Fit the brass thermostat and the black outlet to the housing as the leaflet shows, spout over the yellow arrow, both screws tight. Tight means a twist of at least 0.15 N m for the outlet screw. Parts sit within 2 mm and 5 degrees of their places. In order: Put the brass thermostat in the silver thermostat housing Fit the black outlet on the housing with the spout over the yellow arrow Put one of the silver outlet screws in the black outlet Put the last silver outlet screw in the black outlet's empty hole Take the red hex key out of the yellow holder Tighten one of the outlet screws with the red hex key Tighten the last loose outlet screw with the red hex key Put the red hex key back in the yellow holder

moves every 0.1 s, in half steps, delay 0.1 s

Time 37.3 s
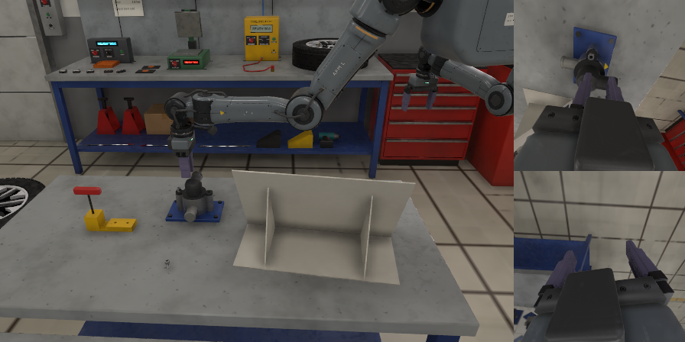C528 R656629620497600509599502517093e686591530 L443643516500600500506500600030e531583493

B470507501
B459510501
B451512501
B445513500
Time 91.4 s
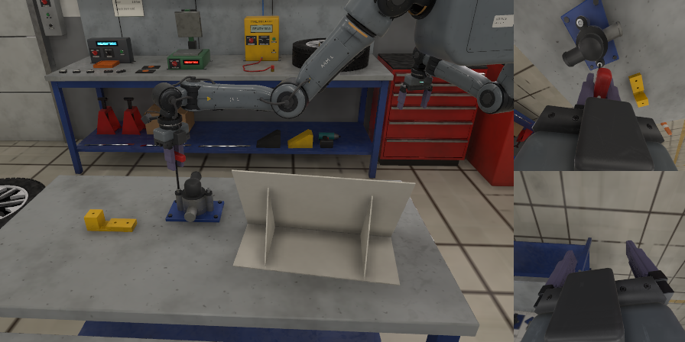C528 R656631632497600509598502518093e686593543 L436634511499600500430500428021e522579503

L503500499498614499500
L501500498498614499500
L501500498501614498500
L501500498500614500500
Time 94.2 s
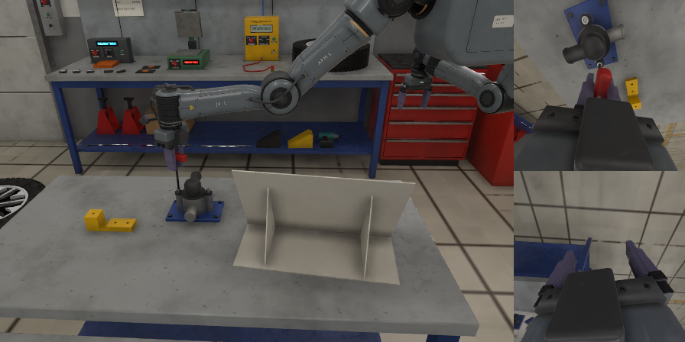C528 R656631632497600509598502518093e686594543 L436635511499600500441500420021e513572492

hold
L502500501500500500500
hold
hold
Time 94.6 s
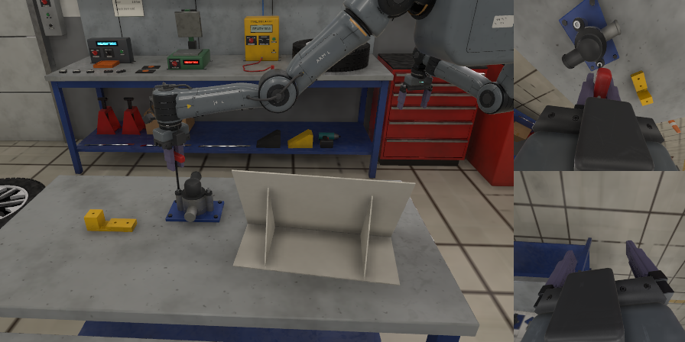C528 R656631632497600509598502518093e686594543 L436635511499600500433500426021e512571492

L500494500e503502508
L500488500500492500500e510508516
L500488500500452500500e519520523
L500496500500410500500e528528525
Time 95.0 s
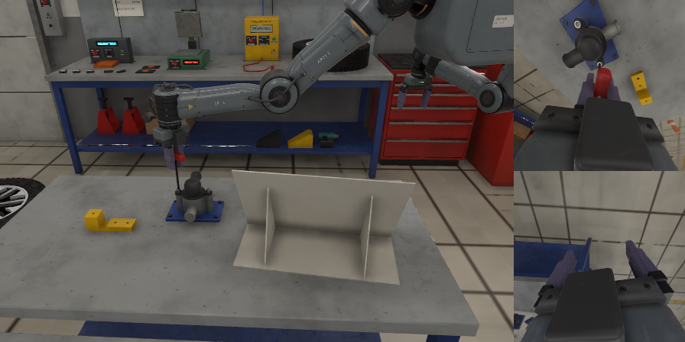C528 R656631632497600509598502518093e686593543 L436633511500600501435500424021e513572493

L502502501498392499500
L500500500498388499500
L499498502500388500500
L499500502500390500500
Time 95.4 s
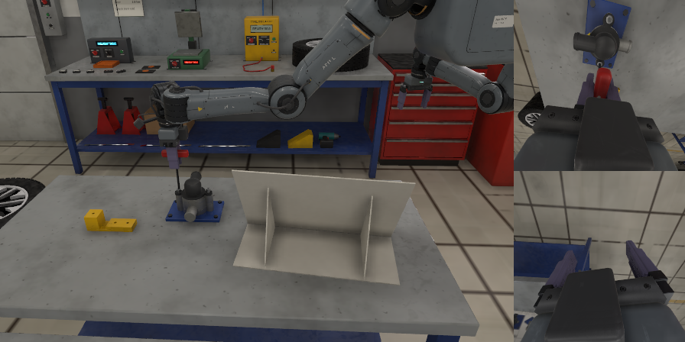C528 R656631632497600509598502518093e686594543 L436633511500600500506500400021e519577498

L500500500498390499500
L498500499497388501500
L500500500499390502500
L500500500500390500500
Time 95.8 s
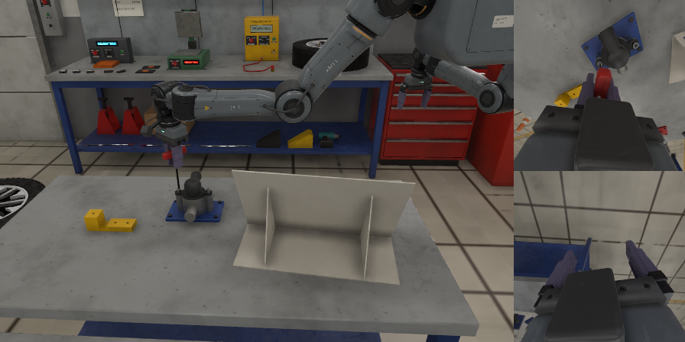C528 R656631632497600509598502518093e686594543 L436633511500600500580500439021e523581499

L500500500500388500500
L500498500498390499500
L500500500500390500500
L500500500500390500500
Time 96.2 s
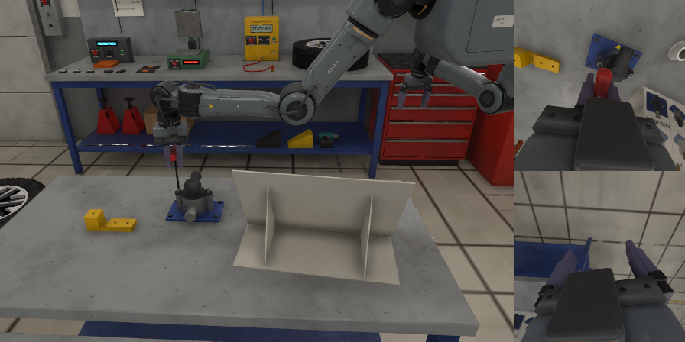C528 R656631632497600509598502518093e686594543 L436633511501600500598500520021e525582500

L500500500498390499500
L500500500498388499500
L500500500500388500500
L500500500500390500500
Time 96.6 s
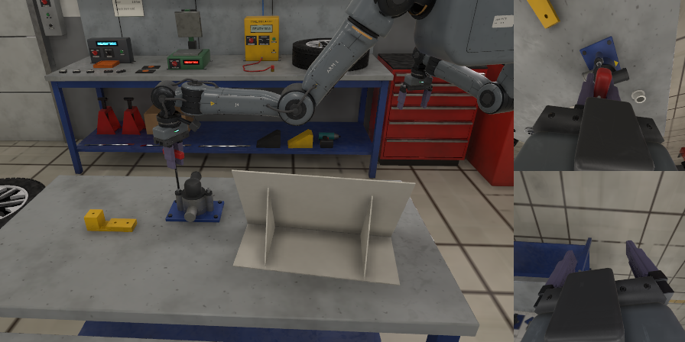C528 R656631632497600509598502518093e686594543 L436633511501600500549500587021e525582500

L499498502500390500500
L499498502500388500500
L500500500498388499500
L500500500498390499500
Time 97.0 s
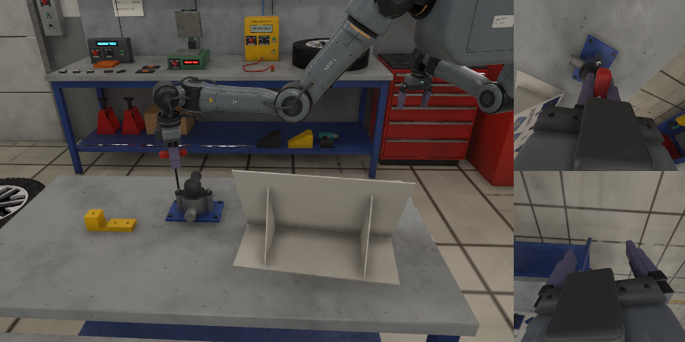C528 R656631632497600509598502518093e686594543 L436633511500600501466499594021e523581501

L498498499500390500500
L500500500500388500500
L500500500500388500500
L498498499500390500500e474470525
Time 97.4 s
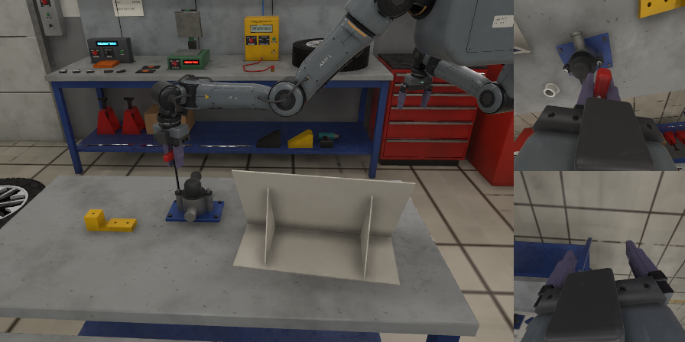C528 R656631632497600509598502518093e686594543 L436633511500600501407500536021e520577503

L500498500498390499500e477474522
L499498502498388499500e490488511
L500502500500388500500e497496505
L501504498500396500500e501500503
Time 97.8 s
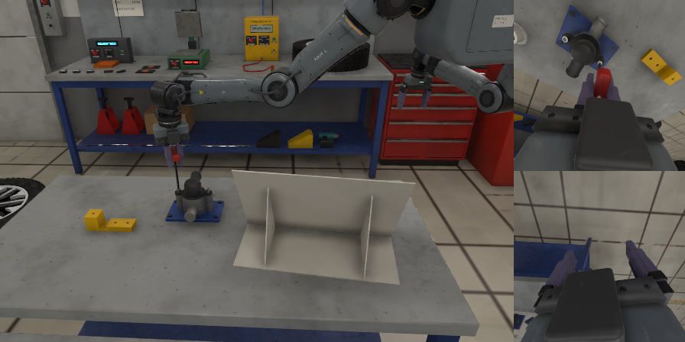C528 R656631632497600509598502518093e686593543 L436633511500600500412500453021e516573507

L500508500500436500500e504504500
L500510500e506506501
Le504506500
hold
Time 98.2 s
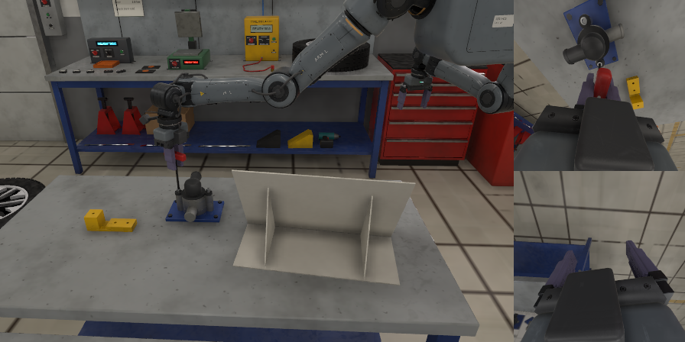C528 R656631632497600509598502518093e686593543 L436634511500600500445500416021e516573508

hold
hold
L500500500502548501500
L500500500502596501500
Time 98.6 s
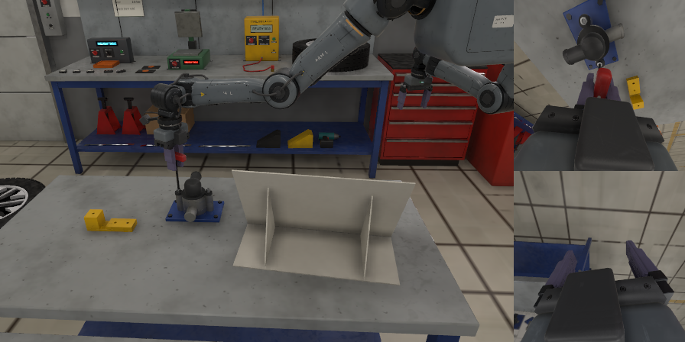C528 R656631632497600509598502518093e686594543 L436635511500600500441500419022e516574508

L502500501500612500500
L500500500500614500500
L500500500500616500500
L500500500500614500500
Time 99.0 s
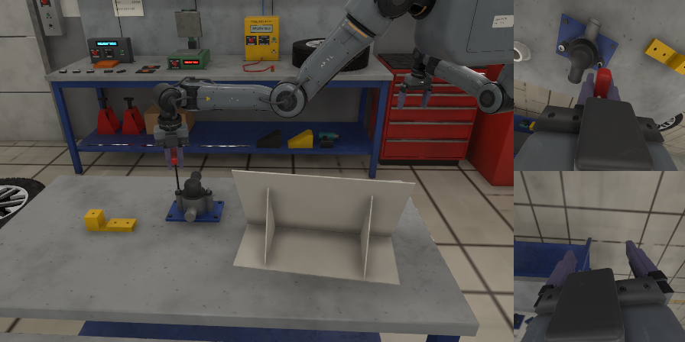C528 R656631632497600509598502518093e686593543 L436635511500600501400500492021e521579503

L500500500499614502500
L500500500500614500500
L501500498500614500500
L498500499499614502500
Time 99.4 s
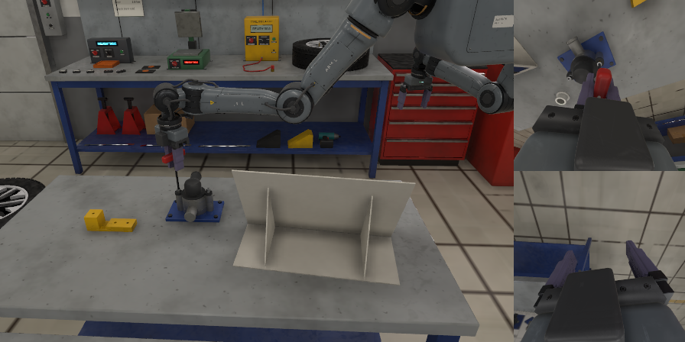C528 R656631632497600509598502518093e686593543 L436635511500600501431500572021e524582501

L498500499499614502500
L498500499499614502500
L498500499499614502500
L498500499499608502500
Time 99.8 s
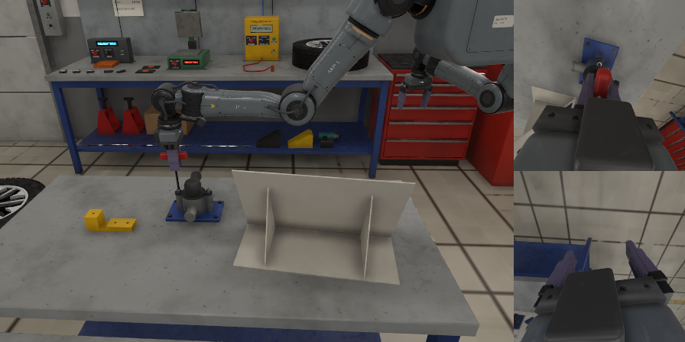C528 R656631632497600509598502518093e686594543 L436635510500600500511499599021e526583500

L498500499499586502500
L497500501500564500500
L497500501500554500500
L497500501499550502500
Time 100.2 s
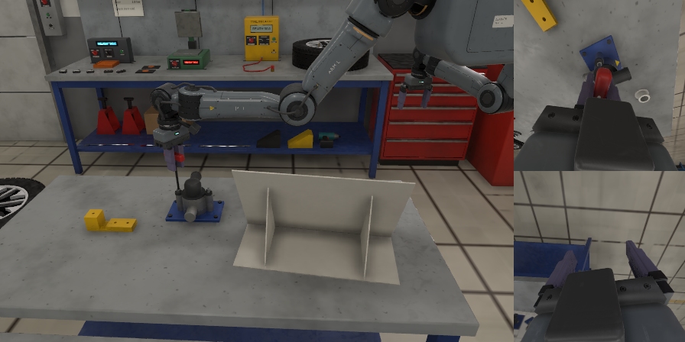C528 R656631632497600509598502518093e686593543 L436635510501600500563500578021e525582499

L497500501500538500500
L497500501500524500500
L500500500500490500500
hold
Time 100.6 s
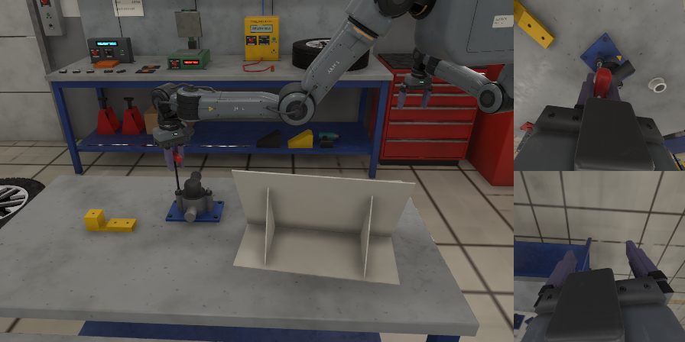C528 R656631632497600509598502518093e686593543 L436635510500600500581500559022e525582499

L500500500500492500500
hold
hold
L499498502500514500500
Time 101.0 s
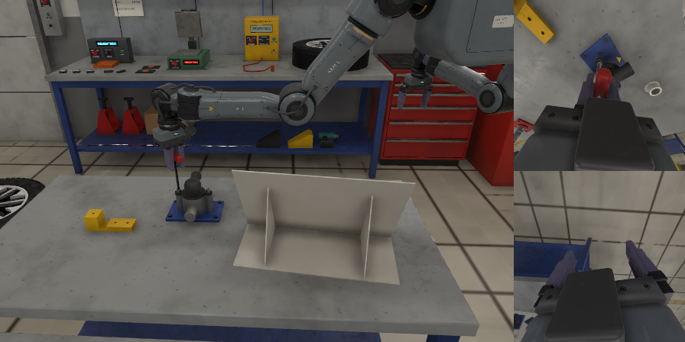C528 R656631632497600509598502518093e686594543 L436635510500600500577500564022e525582499

L499498502500528500500
L500498500500534500500
L500498500500536500500
L500500500500494500500
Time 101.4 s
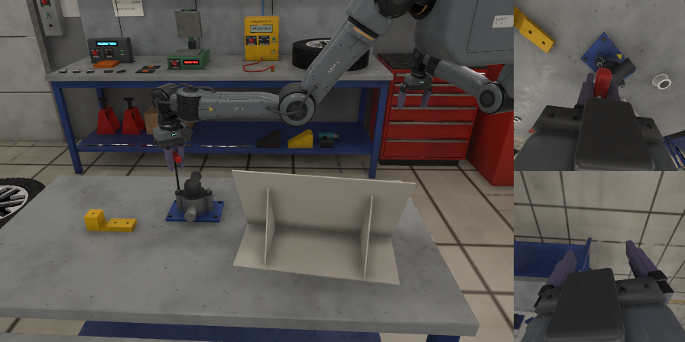C528 R656631632497600509598502518093e686594543 L436635510500600500587500549022e525582499

hold
hold
hold
hold
L499500502500518500500
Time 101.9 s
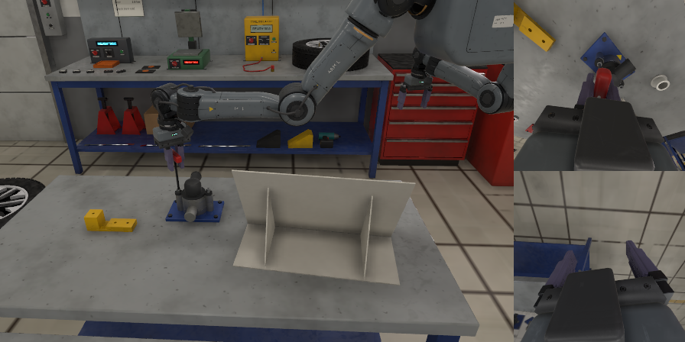C528 R656631632497600509598502518093e686593543 L436635510500600500584500554022e525582499

L499500502500536500500
L500500500500542500500
L499500502500542500500
L500500500500488500500
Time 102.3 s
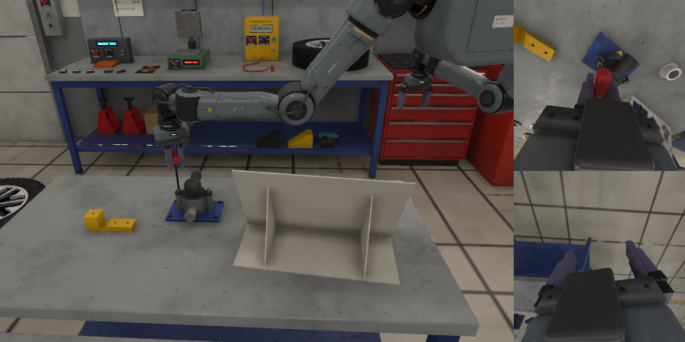C528 R656631632497600509598502518093e686594543 L436635510500600500594500533022e524582499

hold
hold
hold
hold
L500500500500506500500
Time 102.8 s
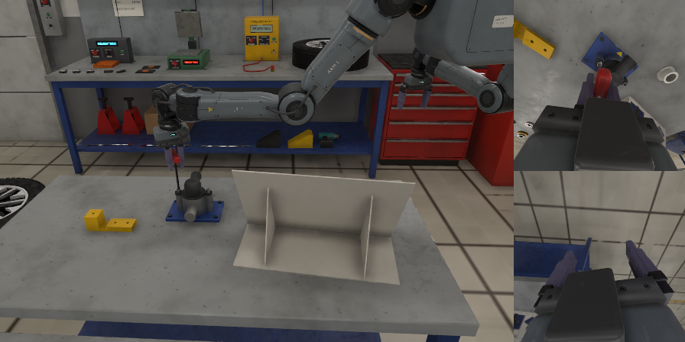C528 R656631632497600509598502518093e686594543 L436635510500600500591500541022e524582499

L500500500500514500500
L500500500500518500500
L500500500500518500500
L500500500500516500500
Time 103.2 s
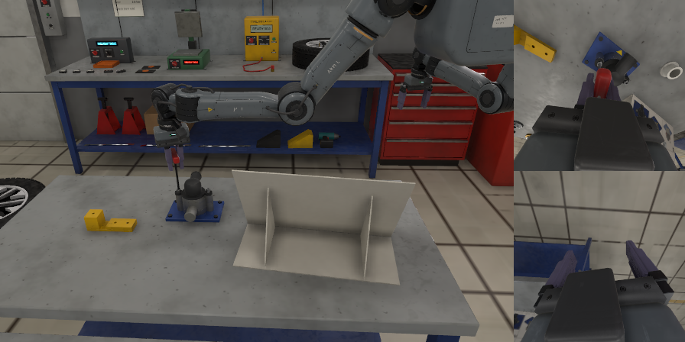C528 R656631632497600509598502518093e686594543 L436635510500600500594500533022e524582499

L499500502498520499500
L499500502498518499500
hold
hold
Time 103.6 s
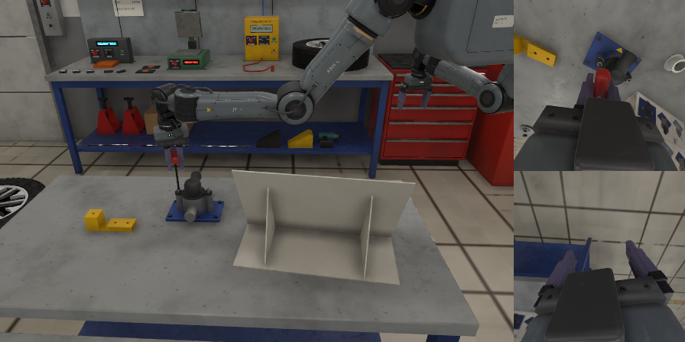C528 R656631632497600509598502518093e686593543 L436635510500600500597500525022e524581499

L501500503500490500500
L501498503500478500500
L500494500500482500500
L500488500
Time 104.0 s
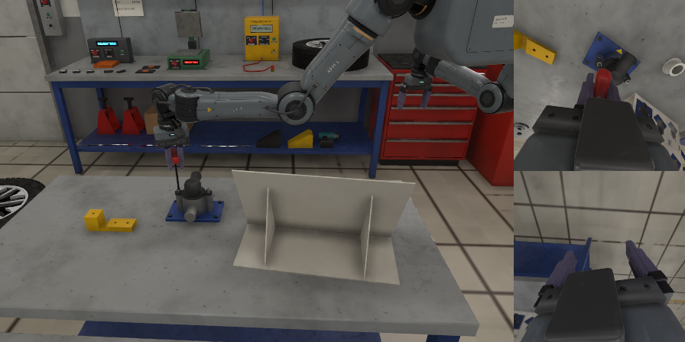C528 R656631632497600509598502518093e686594543 L436635510500600500595500532022e524582499

L500482500
L500482500
L500490500
L500498500500498500500
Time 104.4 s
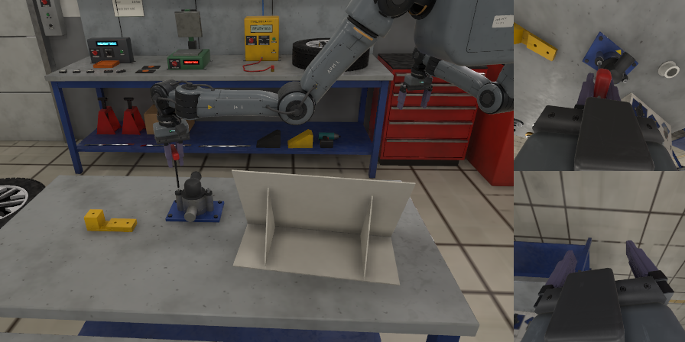C528 R656631632497600509598502518093e686593543 L436632510500600500594500535022e524582500

hold
hold
R500496500 L498494499
R500482500e500482500 L500480500e500482500
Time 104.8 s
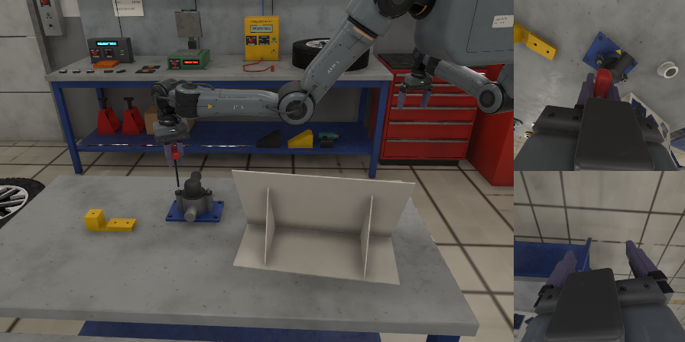C528 R656631632497600509598502518093e686594543 L436631510500600500593500536022e524582500

R500464500e500464500 L500464500e500464500
R499454502e500456500 L499454502e500456500
R500454500e499458502 L500454500e499458502
R500456500e500460500 L500456500e500460500
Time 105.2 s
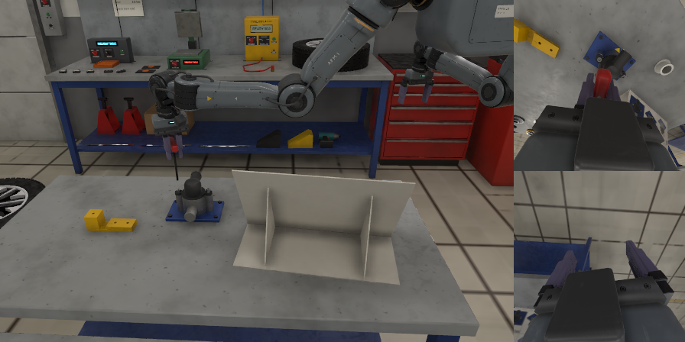C528 R656624632497600509598502518093e686587543 L436624510500600500593500536022e524575500

R500468500e501460498 L500468500e499460497
R500486500e501476498 L500484500e499474497
hold
hold
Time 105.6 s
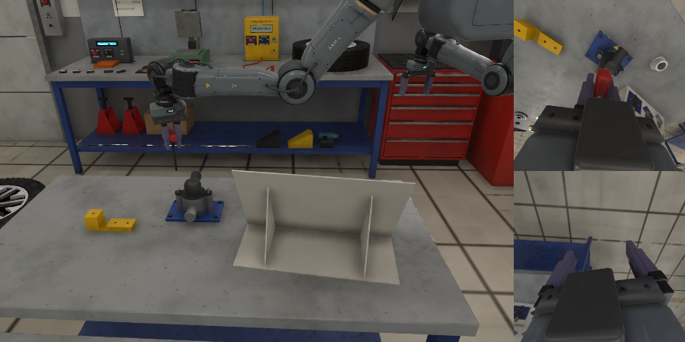C528 R656617632497600509598502518093e686579543 L436617511500600500593500536022e524567500

L500500500
hold
L501498498500496500500
L512494499502464505500
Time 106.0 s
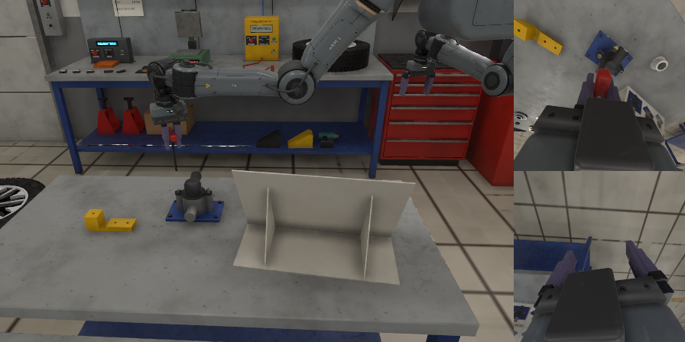C528 R656617632497600509598502518093e686580543 L436617510500600500593500536022e524568500

L521490499502428510500
L527492500504410509500
L523492498507404508500
L521492497508402506500
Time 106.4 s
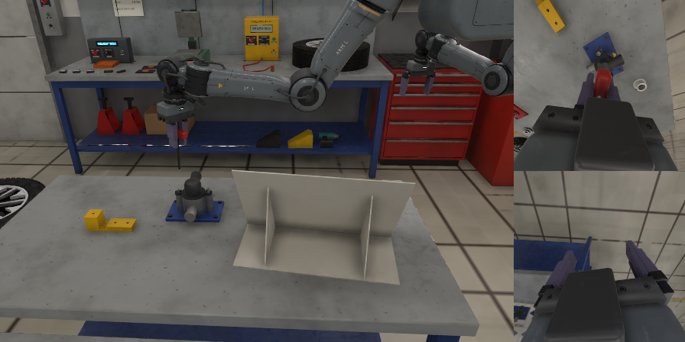C528 R656617632497600509598502518093e686580543 L441616510493600501560503580022e532573500

L521494499508402506500
L521496499509402505500
L521498499512400504500
L519500498513400502500
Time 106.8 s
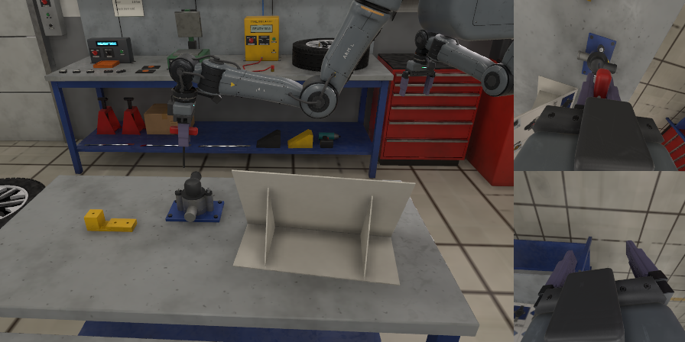C528 R656617632497600509598502518093e686580543 L445614510489599501498499600022e539577497

L518500500513398502500
L519500498513398500500
L519502498513398500500
L519504498513398500500
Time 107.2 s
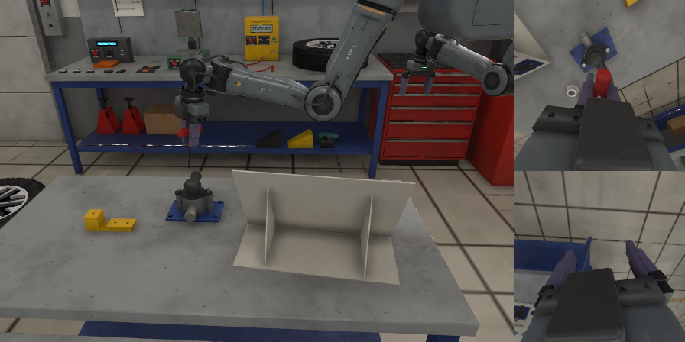C528 R656617632497600509598502518093e686580543 L450615509487599501421489561022e543578494

L518506500514396498500
L518508500514396498500
L516510499513398497500
L516512499513398496500
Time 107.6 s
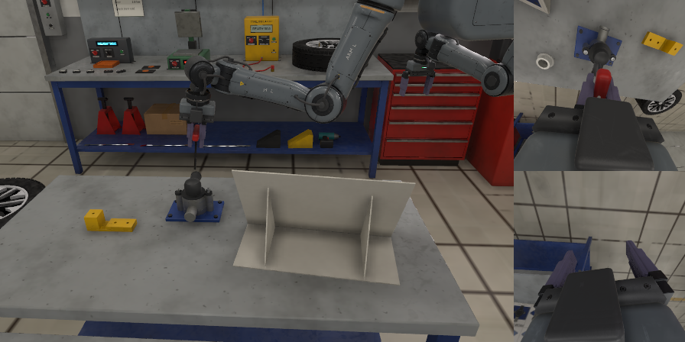C528 R656617632497600509598502518093e686580543 L454616509486599501402487485022e543579491

L514514498513398496500
L514516498512400495500
L512518499510400494500
L509520500508400493500e495496502
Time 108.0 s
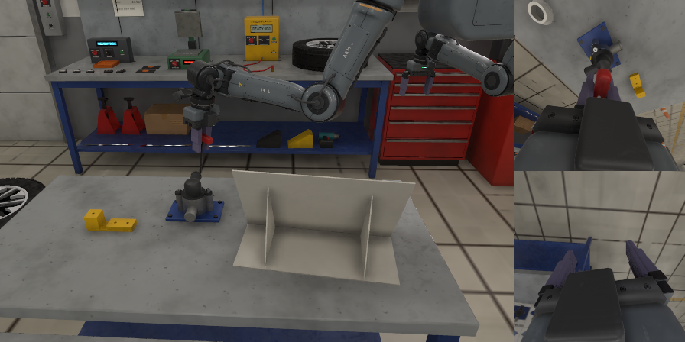C528 R656617632497600509598502518093e686580543 L457620509489599501441494420022e541577488

L509522500506402492500e500500509
L509524500506404492500e495498511
L507526499505406491500e489496512
L504530500503422490500e490498520
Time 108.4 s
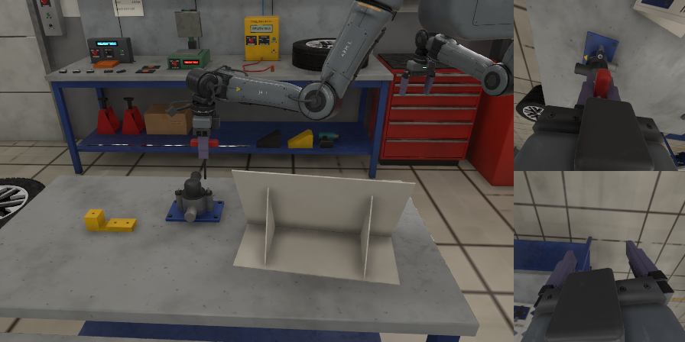C528 R656617632497600509598502518093e686580543 L459624509494600500503500400022e539577490

L503530499502444492500
L502520501500470496500
L500506500498490499500
hold
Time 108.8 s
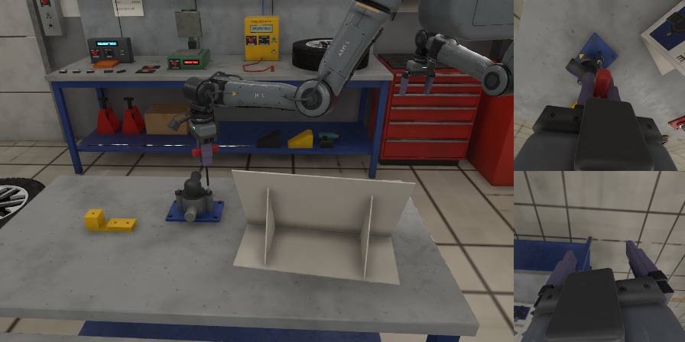C528 R656617632497600509598502518093e686580543 L459630509500600500545500411022e537576494

hold
L500504500
L500508500
L500510500
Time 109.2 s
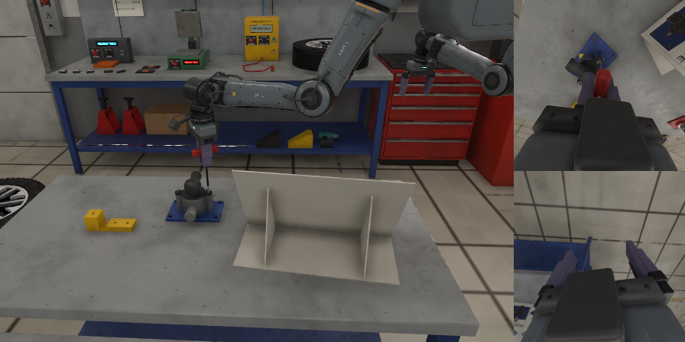C528 R656617632497600509598502518093e686580543 L459631509500600500546500411022e537576494

L500510500
L500510500
L500508500502506501500
L500506500503546499500
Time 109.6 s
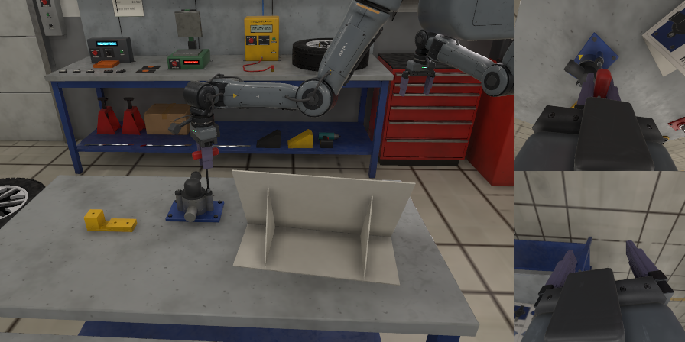C528 R656617632497600509598502518093e686580543 L459633509500600500546500411022e538576497

L502502501500588500500
L502500501500606500500
L502498501500610500500
L503498499500610500500
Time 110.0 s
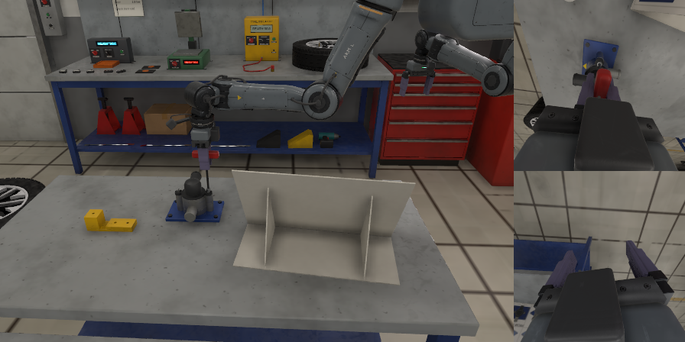C528 R656617632497600509598502518093e686580543 L459633509500600500482500402021e542578497

L503496499498610499500
L503496499499610497500
L501496498499610497500
L501498498499608497500
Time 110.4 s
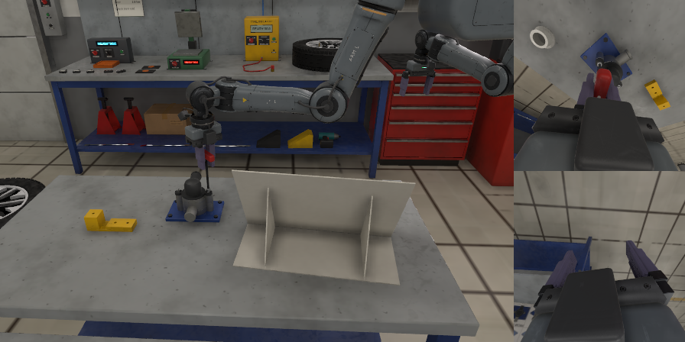C528 R656617632497600509598502518093e686580543 L460633509500600500414500448022e546580496

L501498498498608499500
L501500498498610499500
L502500496498610499500
L502502496498610499500
